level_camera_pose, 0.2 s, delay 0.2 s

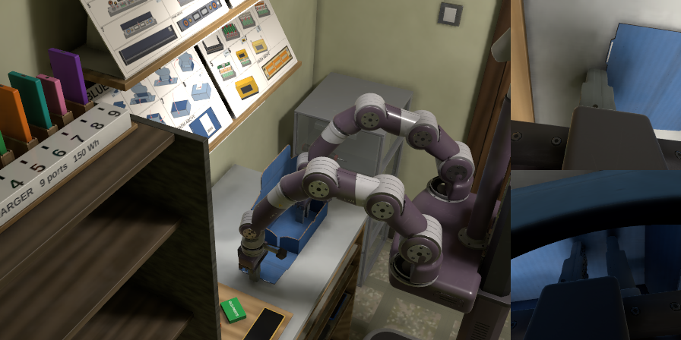R 150 1332 1502, -3 100 3, 49 -1 87, 25. L -11 1334 1230, 3 100 5, 49 -6 87, 0. Base. Camera 1347, 0 60 80, 100 1 0
R538833626497600503549499587025 L497833557503600505549494587000 B500500500

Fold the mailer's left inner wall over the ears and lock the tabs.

R538836625497600503549499587025 L498830559513596525547472584000
